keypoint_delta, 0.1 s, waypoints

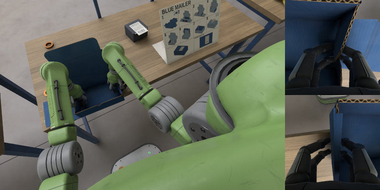R -129 655 383, -7 100 -3, -91 -7 -40, 9, tips 18 -12 143, 18 12 144, -18 12 144, -18 -12 144. L -330 664 298, -2 100 -3, -92 -3 -40, 0, tips 19 11 147, 18 -3 141, -18 7 134, -18 21 147. Base. Camera 1483, 0 89 46, 100 0 0

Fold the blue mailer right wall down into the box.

R500499499504501503493500498t500497500i500503500m500503500r500497500 L498503500499500497507500501t499491495i500511494m500506497r500493499 B500500500
